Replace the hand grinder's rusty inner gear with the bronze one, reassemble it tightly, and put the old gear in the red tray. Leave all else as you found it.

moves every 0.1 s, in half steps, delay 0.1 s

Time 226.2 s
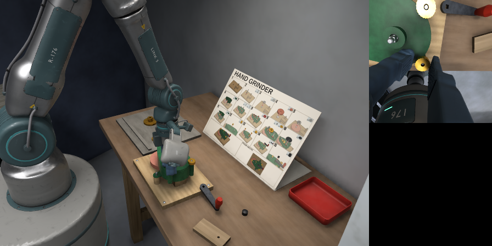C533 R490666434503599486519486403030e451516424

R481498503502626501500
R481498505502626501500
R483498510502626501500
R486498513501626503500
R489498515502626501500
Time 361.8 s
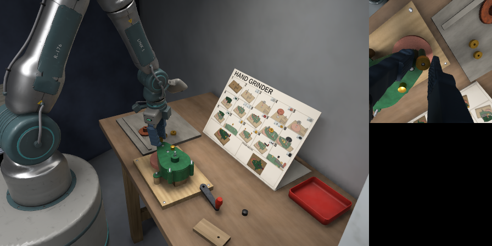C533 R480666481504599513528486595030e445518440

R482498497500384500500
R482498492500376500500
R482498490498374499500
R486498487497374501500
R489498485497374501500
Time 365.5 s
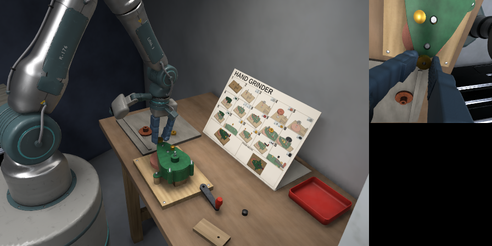C533 R476666477488599495407487465023e448521443

R499498508502632501500
R501498507501632503500
R504498506501632503500
R507500505501632503500
R507500503504630502500
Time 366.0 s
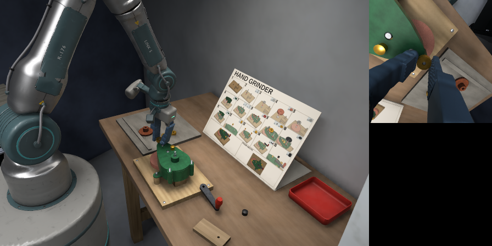C533 R477666480491599509428487568023e448520440

R508500501504628502500
R511500500502618501500
R512502498502608501500
R509502495502600501500
R508500492503596499500
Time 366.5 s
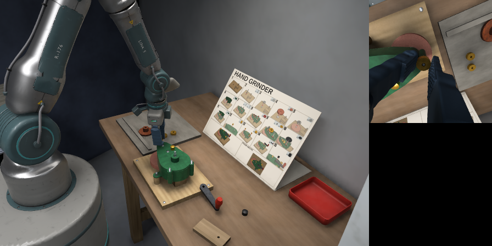C533 R480666481503599513520486597024e446519440

R508500491500594500500
R507502490500596500500
R505502489500596500500
R503502488500594500500
R501502487500590500500
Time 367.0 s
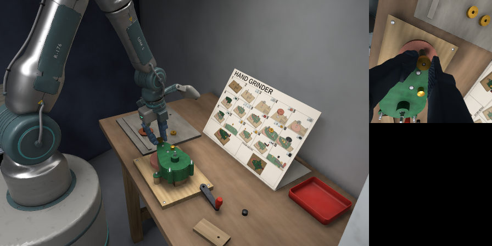C533 R482666479512599508583486553023e444518441

R501502487500578500500
R500502489500562500500
R499502491500550500500
R498502495500536500500
R498502495498520499500
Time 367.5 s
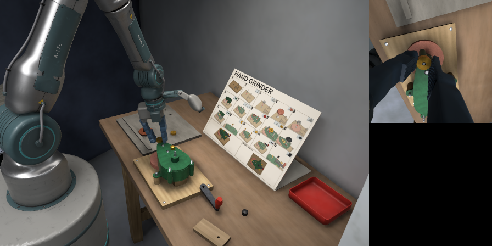C533 R482666477514599500599486498023e443519442

hold
hold
hold
R497502497500504500510
R499502497500504500507
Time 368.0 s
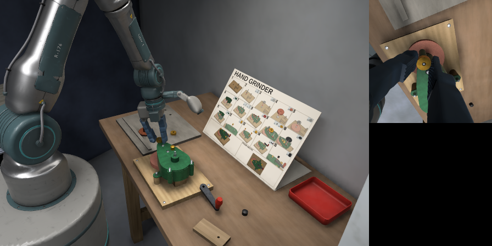C533 R482666477514599499598486490023e443519443

hold
hold
R497488497
R499470497
R500456511500478500500
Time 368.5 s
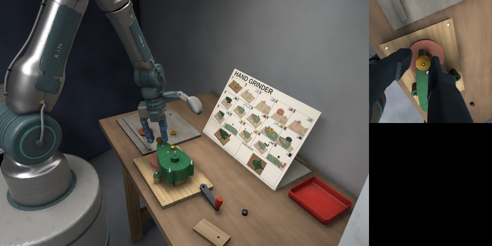C533 R482665477514599498598486489033e443519443

R498454534500436500500
R495470559500402500500
R492494575500388500500
R490516580500384500500
R490530579500386500500
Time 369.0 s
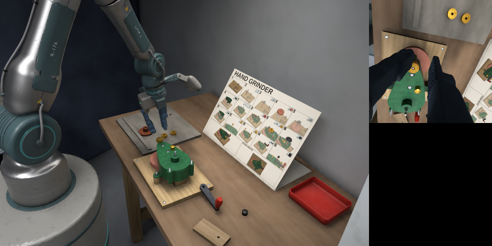C533 R482659489512599507584486552030e439517441

R489536576501388498500
R490540574503386499500
R490540574502384501500
R490542574502384501500
R489538567502394501503
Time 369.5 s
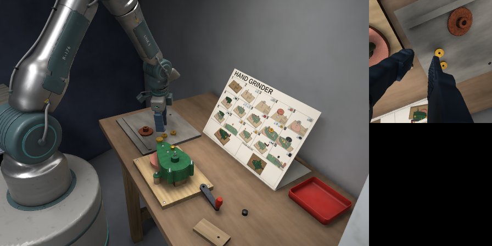C533 R480669508501599513501487599030e445526453

R491532553502416501500
R495520533502444501500
R498508514502472501500
hold
hold
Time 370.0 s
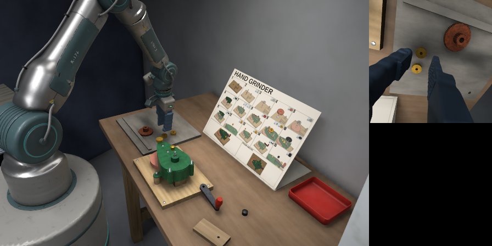C533 R478675518494599512450486585033e449535462

R499498497
hold
hold
R498528499
R498558499
R498568499
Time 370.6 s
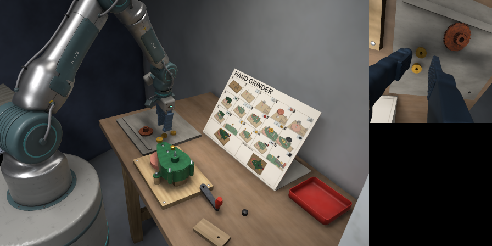C533 R478676518493599513450486586033e450536463

R500550500500500500497
R502524496
R501508494
hold
hold
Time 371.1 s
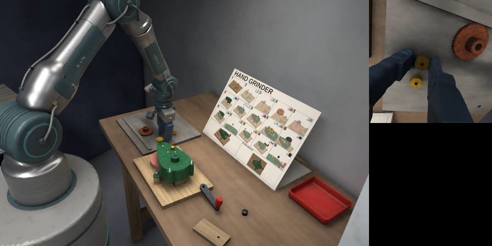C533 R479687518493599512450486586030e453543468

R501498498
R501498498500500500480
hold
hold
hold
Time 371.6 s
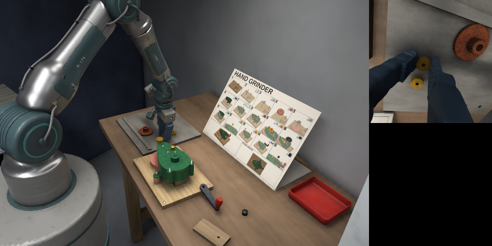C533 R479688518493599512450486586023e454543468

hold
hold
R498478499
R499456493500494500500
R502434470500460500500
R505428441498422499500
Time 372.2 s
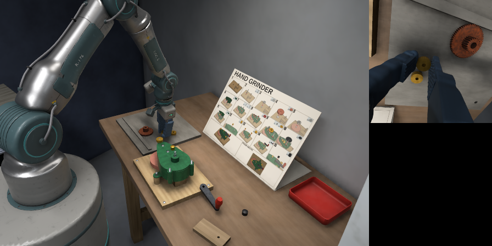C533 R479682517493599512447486584023e452541466

R510426421498398499500
R511428413497392501500
R513430410497390501500
R513432410496390500500
R513442403496390498500
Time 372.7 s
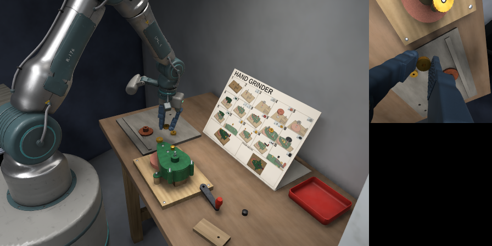C533 R481665498487599503402486512023e450528452

R514456397496390498500
R516468392496390500500
R519476390496390500500
R519480389496390498500
R518482388497390497500
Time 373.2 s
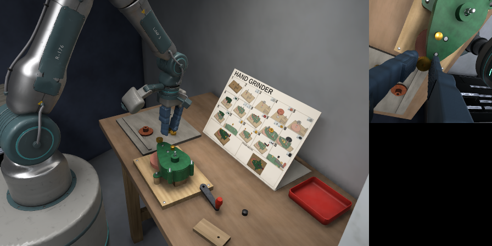C533 R485656473490599491433487427023e447519439

R518484388497390497500
R518488388494390498500
R519492389494390498500
R518492392497392497500
R514494410497410497500
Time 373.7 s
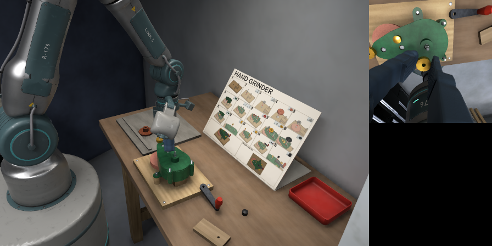C533 R490653446502599487521487403023e442512425

R509494434497434497500
R504496465496464498500
R501496487498486499500
R499498497
hold
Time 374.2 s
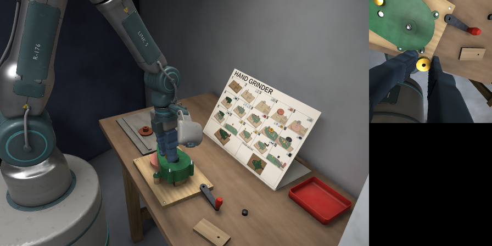C533 R492653434508599488557486419023e439509418

hold
R497532501
R498562504
R498560504
R499530502503500499500
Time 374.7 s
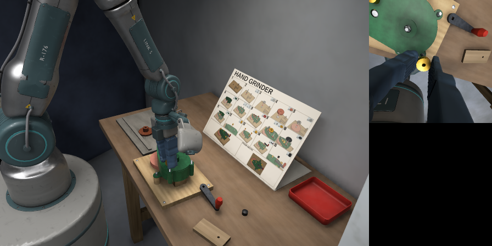C533 R492661435508599488557486419023e445512421

R494510498
R494508498
R498506499
hold
hold
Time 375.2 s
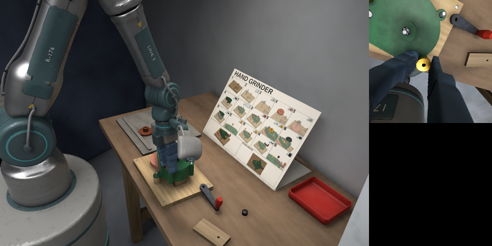C533 R492664435508599489557486419023e449514423

hold
R496500498
R496504498500508500500
R493504497500548500500
R487500494499594502500
R483498495500622500500
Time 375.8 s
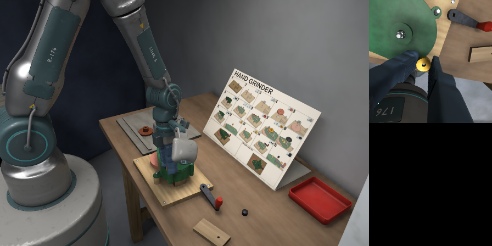C533 R491665435506599488539486409023e450515423

R482498497502626501500
R482498501502626501500
R483498504501626503500
R484498506501626503500
R488498508502626501500
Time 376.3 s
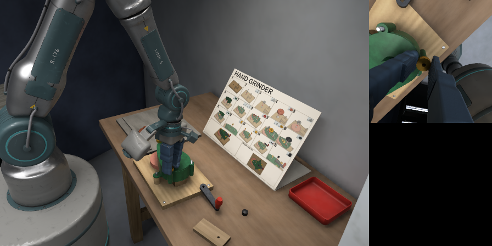C533 R488665435492599489436486424023e453517423

R489498511502624501500
R493498512502624501500
R495498511502626501500
R499498513503626499500
R502498512503626499500
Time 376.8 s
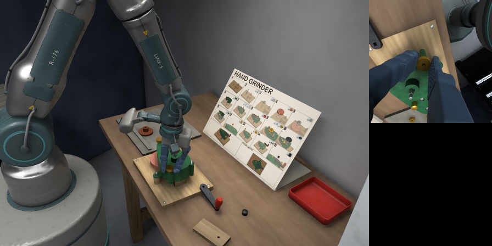C533 R487665438487599503403486522023e455517420

R505498509503626499500
R508498508502626501500
R509498504502626501500
R510498502502626501500
R512498498503624499500
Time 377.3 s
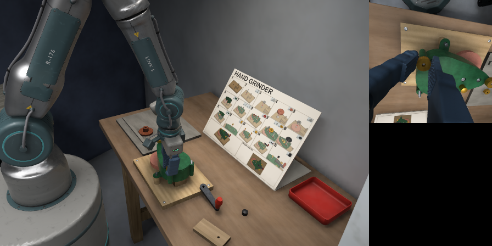C533 R489665441497599513476486596023e453515418

R511498496503616499500
R509498493503608499500
R508498492503596499500
R504498491503584499500
R504498491501576498500
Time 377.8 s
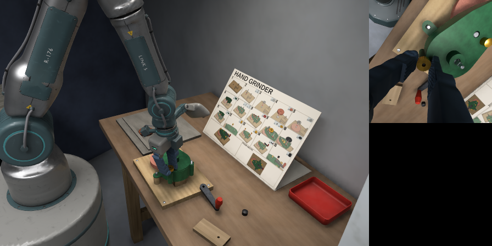C533 R492665440509599511564486576023e451514418

R502498490501574498500
R502498490500572500500
R499498491500572500500
R498498490500572500500
R498498490500576500500
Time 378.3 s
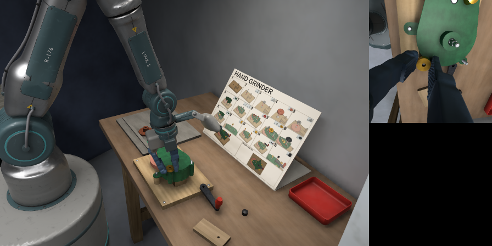C533 R493665438514599503597486522023e450514420

R496498489500582500500
R494498489500584500510
R495498491500560500508
R495498496500528500500
hold
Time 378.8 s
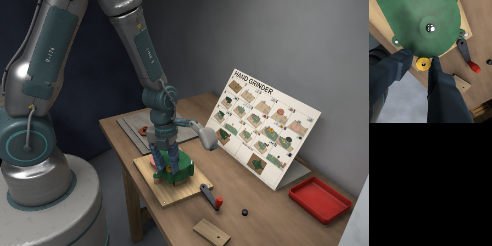C533 R493665436513599495591486462031e449514422

hold
hold
R500500504500462500500
R503500508500428500500
R502500510501410498500
R501500509501416498500
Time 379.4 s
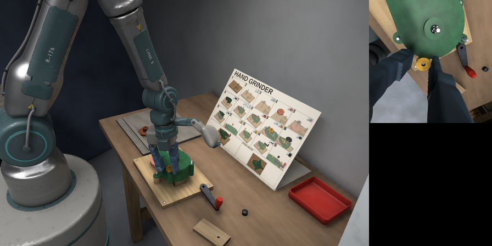C533 R493666437513599498598486483031e450515422

R498498510501422498500
R495498511498426499500
R493496510498426499500
R492498508500424500500
R491498507503424499500
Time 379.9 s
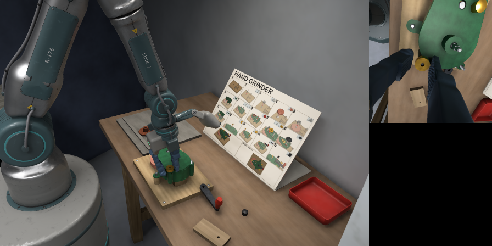C533 R493666439512599506586486548031e451514420

R491498507500420500500
R486496507500410500500
R484496506500402500500
R483498504500390500500
R482498501500380500500
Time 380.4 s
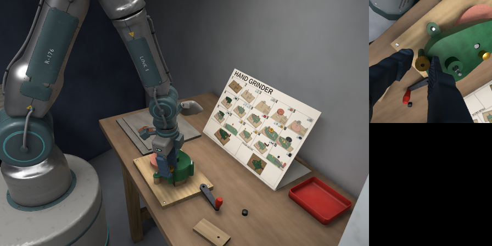C533 R491666441505599513532486594031e452515418

R480498496500374500500
R482498492500374500500
R482498490498374499500
R484498487498374499500
R487498484497374501500
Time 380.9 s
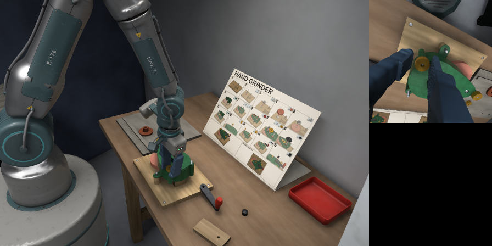C533 R487666440491599511432486572031e454516419

R493498482497374501500
R496500483497374501500
R499498482498376499500
R503498484498376499500
R506496485498374499500
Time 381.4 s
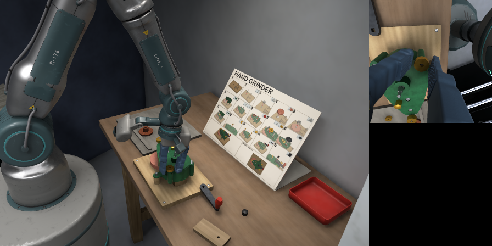C533 R486666436487599497405487472031e455517421

R510498487498374499500
R513498490498374499500
R513498495499376497500
R516496498499376497500
R514496504499376497500
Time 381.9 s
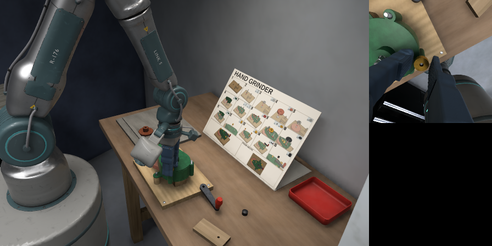C533 R489666433497599487482487403031e453516423

R512498507499380497479
R506498507499418497500
hold
hold
hold
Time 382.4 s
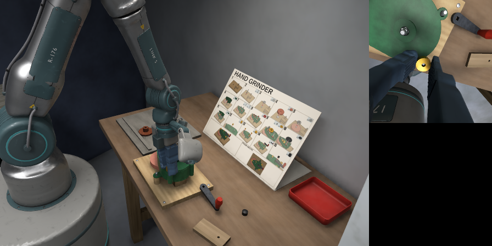C533 R492666435508599489557487419024e451516423

R496496498500500500500
hold
hold
R493496497500550500500
R487496494500600500500
R483496495500626500500
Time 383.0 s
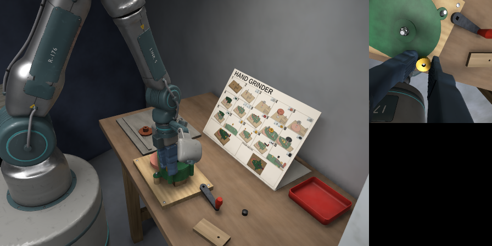C533 R492666434507599488549486414024e451516424

R484498497502626501500
R483498499502626501500
R483496504502626501500
R484496506501626503500
R488496508501626503500
